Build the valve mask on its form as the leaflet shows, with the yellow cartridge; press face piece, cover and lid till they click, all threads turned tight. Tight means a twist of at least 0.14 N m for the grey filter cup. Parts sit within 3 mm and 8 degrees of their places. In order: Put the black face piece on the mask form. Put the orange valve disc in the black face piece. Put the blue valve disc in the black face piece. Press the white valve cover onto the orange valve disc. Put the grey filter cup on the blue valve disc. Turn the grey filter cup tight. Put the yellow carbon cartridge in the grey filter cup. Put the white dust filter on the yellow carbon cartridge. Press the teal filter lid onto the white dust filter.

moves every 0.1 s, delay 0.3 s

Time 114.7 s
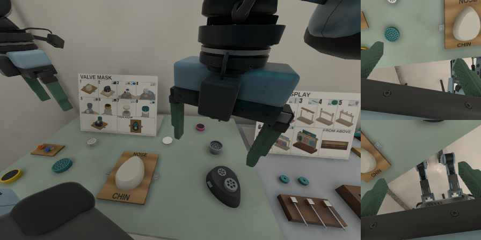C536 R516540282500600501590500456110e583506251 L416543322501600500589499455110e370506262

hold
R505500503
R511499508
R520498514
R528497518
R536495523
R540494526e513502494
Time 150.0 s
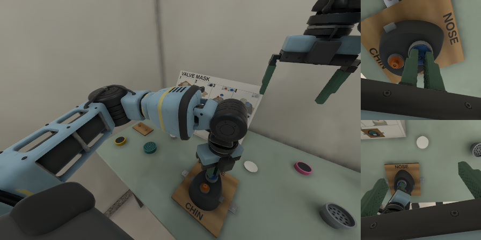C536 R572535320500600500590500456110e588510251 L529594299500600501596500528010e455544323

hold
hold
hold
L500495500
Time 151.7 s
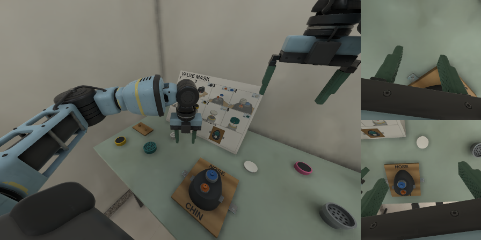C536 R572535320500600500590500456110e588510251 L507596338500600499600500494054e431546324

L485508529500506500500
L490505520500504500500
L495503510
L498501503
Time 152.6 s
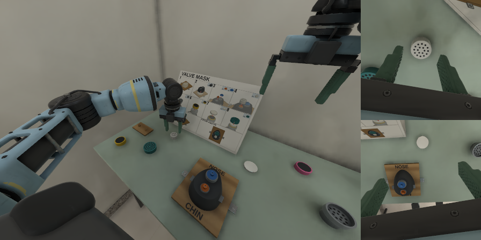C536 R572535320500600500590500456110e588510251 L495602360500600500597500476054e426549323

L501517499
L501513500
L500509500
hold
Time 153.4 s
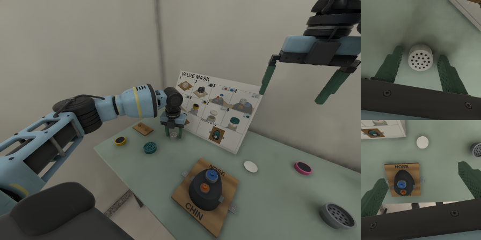C536 R572535320500600500590500456110e588510251 L495611360500600500597500476054e426553323

L500500500500500500460
hold
L500500500500500500460
L500500500500500500465
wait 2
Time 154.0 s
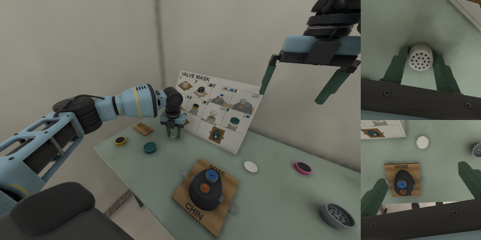C536 R572535320500600500590500456110e588510251 L495611360500600500597500476035e426553323

L500496500
L500490500
L502484493
L507480481
L512478470
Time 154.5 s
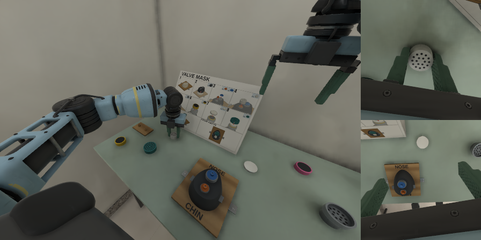C536 R572535320500600500590500456110e588510251 L495610360500600500597500476034e426552323

L515477461e502488501
L517479455
L518481453
L519483453
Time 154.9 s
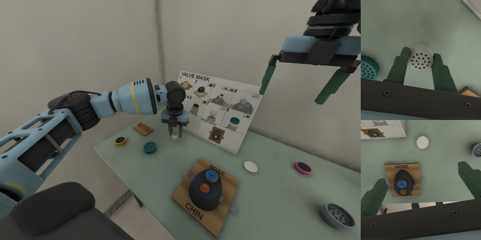C536 R572535320500600500590500456110e588510251 L498601350500600500597500477034e425549323

L519484452500500500500
L519486451e518492502
L519488451e523489501
L519491451
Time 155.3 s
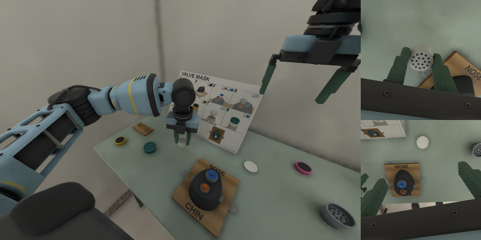C536 R572534320500600500590500456110e588510251 L506593330500600500597500477034e428545324

L520494450
L518499453
L516502459
L513505467
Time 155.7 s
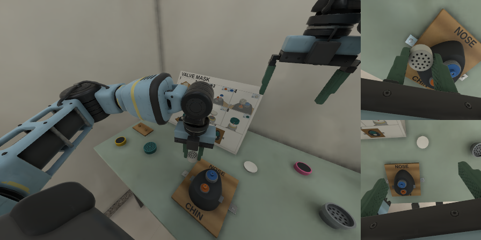C536 R572535320500600500590500456110e588510251 L515589309500600501597500477034e437542324

L509506477
L505505487
L502503495
hold
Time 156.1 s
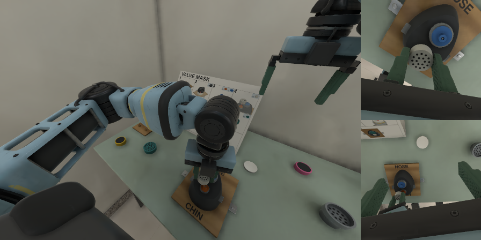C536 R572535320500600500590500456110e588511251 L521590292500600500597500477034e449542324

hold
L500504500
L500508500
L500511500
L500512500
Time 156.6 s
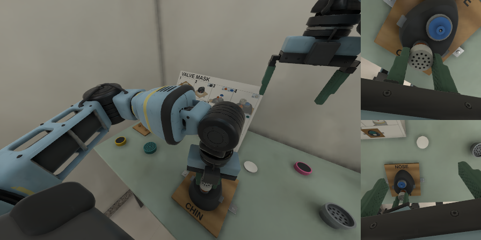C536 R572535320500600500590500456110e588511251 L522591290500600500597500477034e452543323

L500511500
L500509500
L500508500
L500508500
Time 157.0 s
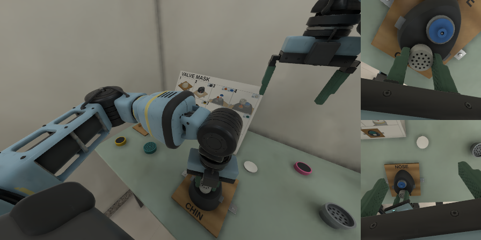C536 R572535320500600500590500456110e588511251 L522595290500600500597500477034e452545324

L500510500
L500512500500500501500
hold
hold
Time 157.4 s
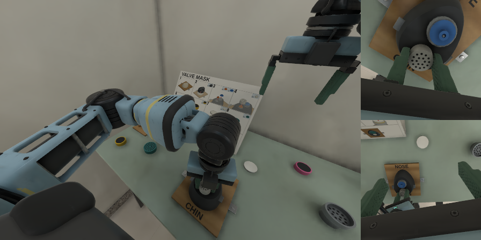C536 R572535320500600501590500456110e588511251 L522597290501600500597499477034e452547324

L500507500e501499500
L500503500
L500500500
L500498500
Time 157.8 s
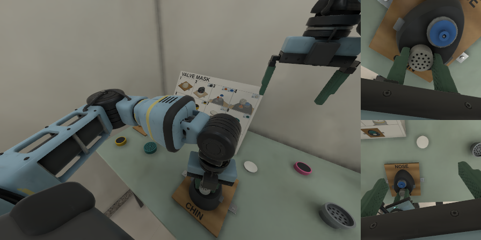C536 R573535320500600501590500456110e588511251 L522597290500600501597500476034e452547324

hold
hold
L500500500500500500500
hold
hold
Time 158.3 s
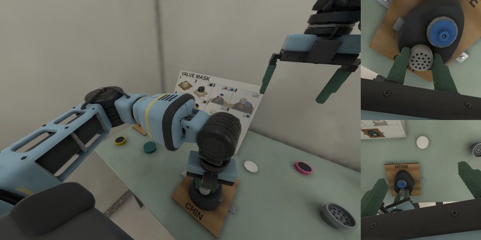C536 R572534320500600500590500456110e588510251 L522597290500600500597500476034e452545324

hold
R500500500500500500467 L500500500500500500515
hold
hold
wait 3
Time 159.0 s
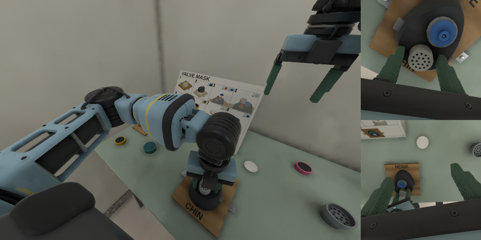C536 R572534320500600500590500456081e588510251 L522597290500600500597500476049e452545324

R502503498 L500497500
R506509494 L500489500
R511516488e525504486 L497482501
R517523482e533504480 L489478505
R521529477e538509476 L477479511
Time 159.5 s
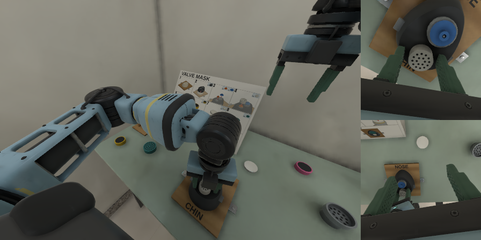C536 R573535319500600500590500456077e588510251 L522596290500600500597500476049e452545323

R524534473 L466483517
R526537471 L460488520
R527537471 L457492521
R527537471 L456496521
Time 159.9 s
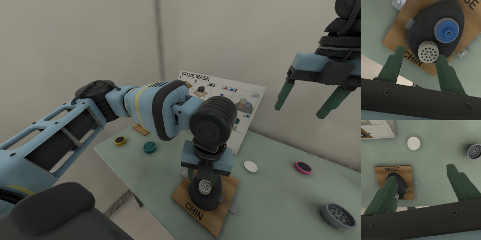C536 R579544312500600501590500456077e602513243 L517588292500600500597500476049e446541324

R527537470 L455499521500500501500e449500490
R527538470 L455502521
R526538471 L456504521
R526540472 L458505520
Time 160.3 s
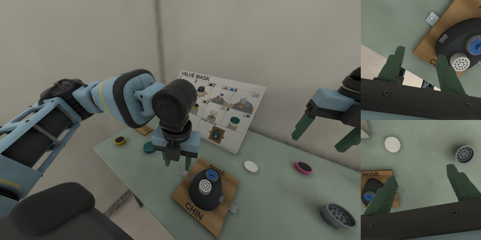C536 R591560300500600501590500456077e618522230 L499584301501600500597499476049e425541323

R526539473499500500500 L463504519
R524539473 L469505515
R520536477 L478505511
R516530482 L486503507
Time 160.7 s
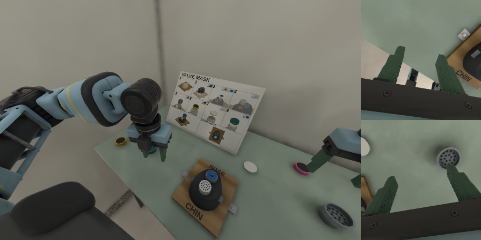C536 R602578288500600501590500456077e628532216 L480586311500600500597500476049e403544316

R512523488
R507515493
R503507497 L500500500
hold
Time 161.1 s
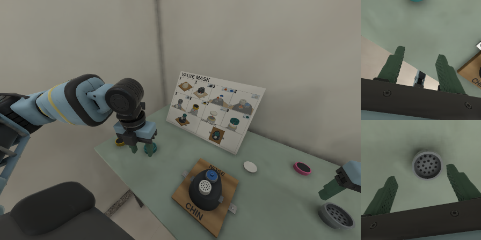C536 R611593278500600500590500456077e633540205 L470588316500600500597500476049e393545310

hold
R499506500
R499513500
R499517500
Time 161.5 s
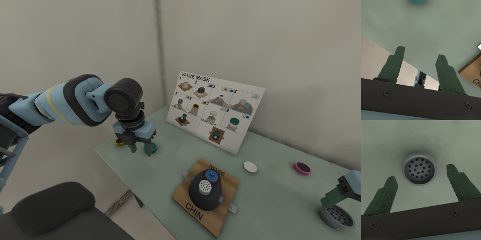C536 R613597276500600500590500456077e634541203 L469588316500600501597500476049e393545310

R499515501
R499512500500500501500
R500508500
R500504500
